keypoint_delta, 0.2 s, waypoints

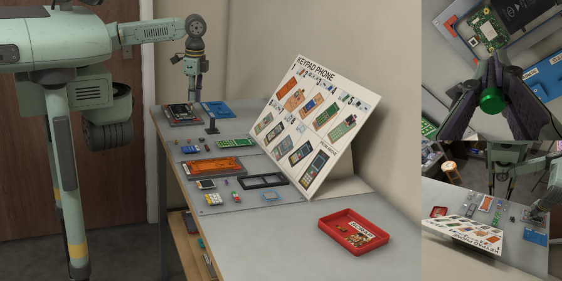R -45 484 1392, -1 100 1, 33 -1 94, 6. Base. Camera 1420, 1 42 91, 100 -3 0

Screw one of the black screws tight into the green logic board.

R500501500502500505498500495 B500500500
